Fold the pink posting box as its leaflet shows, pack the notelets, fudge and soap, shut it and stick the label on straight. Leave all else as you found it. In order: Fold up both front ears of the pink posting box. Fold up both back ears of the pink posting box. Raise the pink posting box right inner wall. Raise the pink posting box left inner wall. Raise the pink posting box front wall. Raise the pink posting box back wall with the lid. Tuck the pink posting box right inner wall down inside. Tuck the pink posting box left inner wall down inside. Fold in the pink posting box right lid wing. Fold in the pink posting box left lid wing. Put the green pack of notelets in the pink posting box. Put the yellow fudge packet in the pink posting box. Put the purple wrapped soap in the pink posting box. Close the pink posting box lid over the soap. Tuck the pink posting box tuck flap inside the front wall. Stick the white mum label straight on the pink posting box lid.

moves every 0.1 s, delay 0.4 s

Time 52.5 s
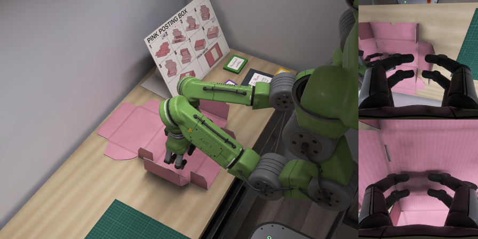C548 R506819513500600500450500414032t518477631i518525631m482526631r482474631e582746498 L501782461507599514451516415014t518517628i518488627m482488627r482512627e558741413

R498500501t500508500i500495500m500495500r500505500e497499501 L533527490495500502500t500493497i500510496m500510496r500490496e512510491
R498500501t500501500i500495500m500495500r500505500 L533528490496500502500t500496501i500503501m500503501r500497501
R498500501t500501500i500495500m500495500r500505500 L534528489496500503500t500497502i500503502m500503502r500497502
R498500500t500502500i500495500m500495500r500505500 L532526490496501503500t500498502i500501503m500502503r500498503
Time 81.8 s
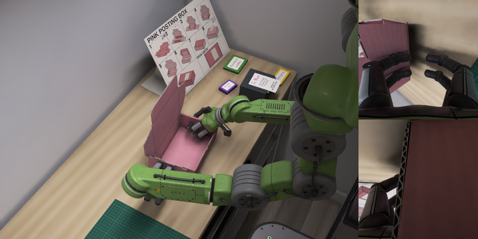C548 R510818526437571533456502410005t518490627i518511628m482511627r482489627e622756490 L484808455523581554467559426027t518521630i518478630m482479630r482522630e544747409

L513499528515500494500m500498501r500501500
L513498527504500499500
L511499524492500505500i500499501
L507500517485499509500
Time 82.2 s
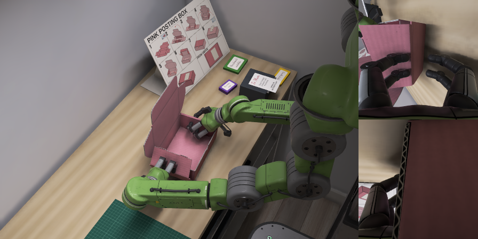C548 R510818526437571533456502410005t518490627i518511628m482511627r482489627e622756490 L487809463532562572475579444033t518525630i518476630m482476630r482525631e540748409

L504502509484499511500
L501502505484499512500m500501500
L500504505485499513500
L500504505486498514500
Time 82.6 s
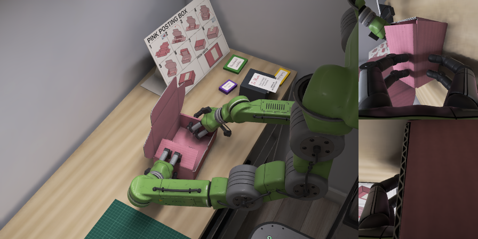C548 R510818526437571533456503410005t518490627i518511628m482511627r482490627e622756490 L492808474534555576476583450034t518525630i518475630m482474631r482525631e542749411

L500505505487497515500
L500505504488497515500i500502500r500499500
L500506503488497516500i500501500
L499507503489496516500t500497499i500506498m500506498r500495498
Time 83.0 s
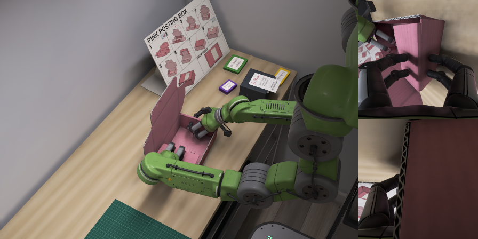C548 R510818526437571533456503410005t518490627i518511628m482511627r482490627e622756490 L492809476522576562465565433036t518525630i518474631m482474631r482526630e550749413

L499507503490496517500t500497499r500495498
L499507503491496517500t500497499i500506498
L498507502492495518500t500497500i500504499m500503499r500496499
L498508501493494518500i500504500m500503499r500496499
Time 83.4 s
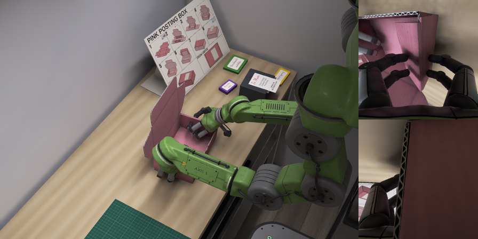C548 R510818526437571533456503410005t518490627i518511628m482511627r482490627e622756490 L492811476502588547456543421036t518525630i518474631m482475631r482525630e559751412

L498508501494495518500t500497500i500505500m500504499r500495500
L498507501497496516500t500496499i500506499m500505498r500495499
L498507499499496514500t500495499i500507498m500505499r500494499
L499508498500497513500t500496499i500508497m500505499r500493498
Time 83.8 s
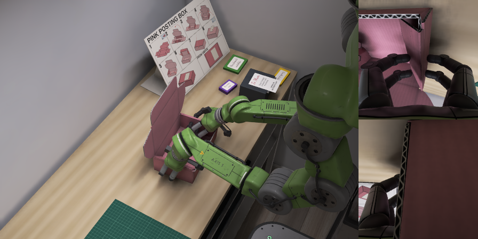C548 R510818526437571533456503410005t518490627i518511628m482511627r482490627e622756490 L490814477477591534454521414028t518522629i518478629m482481629r482521629e566753409

L499508498501497512500i500509497m500504499
L499508498501498511500t500497500i500510497m500503499r500494498
L499509498500498510500t500497499m500503498r500494497
L499508498499498507500i500509498m500504498r500494497
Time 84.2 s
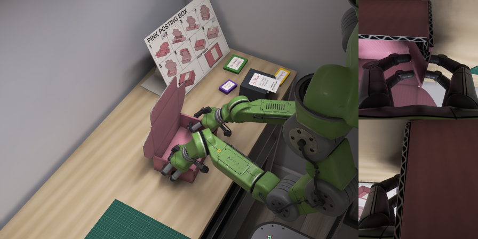C548 R510818526437571533456503410005t518490627i518511628m482511627r482490627e622756490 L489816476455585528456506410023t518518629i518480629m482486627r482518628e571755406

L500508498498497504500t500498499m500505498r500493497
Lt500498499i500508497m500505497r500493497
Lt500497500i500508498m500506497r500492497
Lt500497499i500508497r500492496
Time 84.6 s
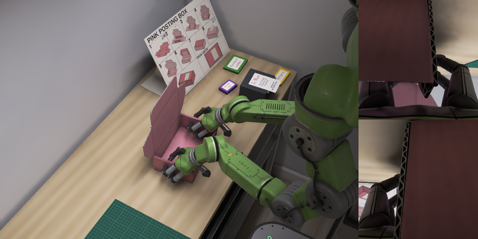C548 R510818526437571533455503410005t518490627i518511628m482511628r482490627e622756490 L488817476441576527459501409017t518516628i518483627m482488627r482515628e575756402

hold
L500506498499500500500
L499507497499500501500m500506496
L499509495500500502500
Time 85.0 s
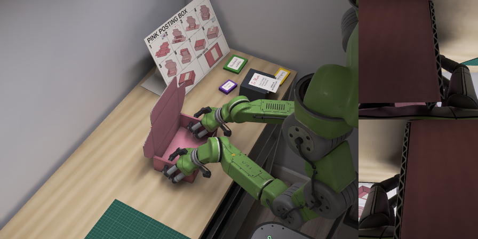C548 R510818526438571533456503410005t518490627i518511628m482511628r482490627e622756490 L488817475437574525461498408014t518515627i518485627m482489627r482514627e575757402

L499511495500500502500t500498500i500507498m500507496
L499513494500499503500
L499515494501499504500r500494498
L500517493501500504500t500498499i500506498m500505498
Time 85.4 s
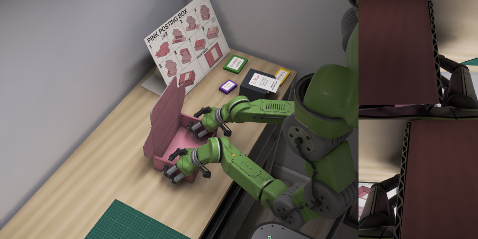C548 R510818526437571533455503410005t518490627i518511628m482511628r482490627e622756490 L487817475437573525461498408013t518514627i518485627m482489626r482514627e575757401

L500520493501501505500
L499522492502501506500
L500523492503501506500t500493499i500509498m500510497r500489497
Li500508498
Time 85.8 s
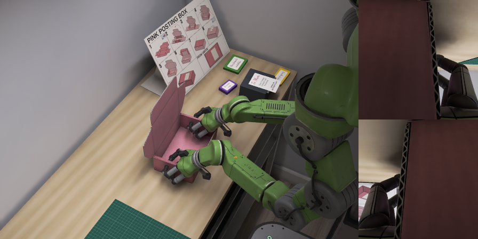C548 R510818526437571533455503411005t518490627i518511628m482512628r482490627e622756491 L487818475434570526462498408009t518513627i518488626m482489626r482512626e575757401

Lr500488496
hold
L499522491502500506500
hold
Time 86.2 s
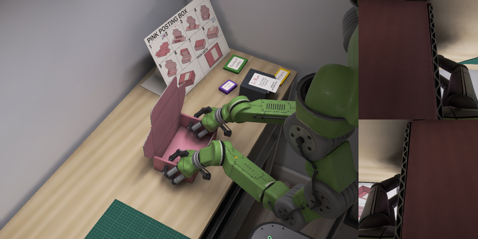C548 R510818526437571533455503410005t518490627i518511628m482512628r482490627e622756491 L487818475433570526462498408006t518512627i518491626m482491626r482513627e575757401

hold
R503508502499498499500 L499521492
R502506501498498498500t500504498i500491496m500491496r500509496 Lt500488494i500515491m500516490r500481489
R500503500497497498500t500501500i500497499m500497499r500503499 L499520492t500485491i500519487m500520486r500477485
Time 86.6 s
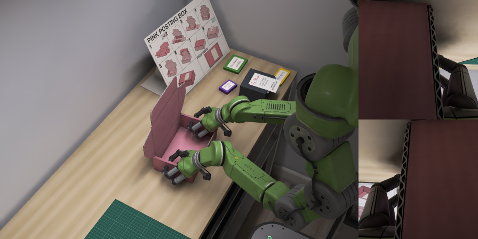C548 R510818526437571533455503411005t518490627i518511628m482512628r482490627e622756491 L487818475433569526462498408005t518512628i518491627m482491627r482513628e575757401

R499499499497497497500t500499500i500500499m500501500r500500501 L499520492503500505500m500521486r500476485
R499490499496498493500i500501499r500499500 L499519492503500504500i500520487
R500481498494499488500i500500499m500500499r500501500
R500474498493498482500t500500499m500500499r500500499
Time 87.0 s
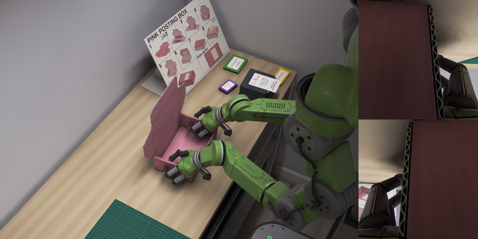C548 R510818526438572531457502410005t518490628i518511628m482511628r482490627e622756491 L487818475433569526462497408005t518512628i518491627m482491627r482513628e575757401

R500472500492495478500t500498499i500502500m500502500r500498499 L499518493501500504500
R500472502493491476500
R500475504494488477500m500501500
R500478510493483482500 L499517493
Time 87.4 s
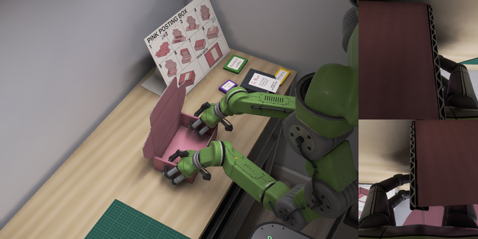C548 R511814525445579525459500409008t518488628i518512628m482513628r482489628e619754491 L487818475433569527462498408005t518512628i518491627m482491627r482513628e576757400

R499481516491479489500t500498502i500501501m500501501r500498502 L499517493501500503500
R499485521490476495500m500502502r500498503 L499516493
R499488525490476500500t500498503i500502502r500497503
R498490525489476502500 L499515493500500503500
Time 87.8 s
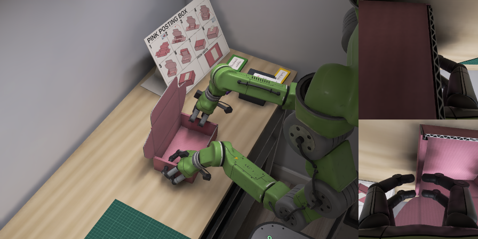C548 R513804525469594512470502405012t518487627i518514628m482514628r482487627e605747495 L487818475433570527461498408005t518512628i518491627m482491627r482512628e576757400

R498490525489476503500t500499501m500501501
R496490525490476504500 L499515494500500502500
R494490524491476506500 L499514494
R489489523493477509500
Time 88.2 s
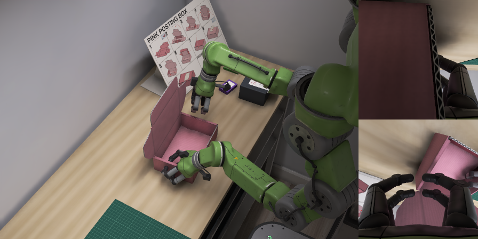C548 R513797532477597491503491400015t518485629i518515629m482515629r482485630e596742503 L487818475433570527461499408005t518512628i518491627m482491627r482512628e576757400

R485488523496478512500
R480488522498481516500 L499513494500500501500
R477488521500483519500
R475488520501483521500 L499512494
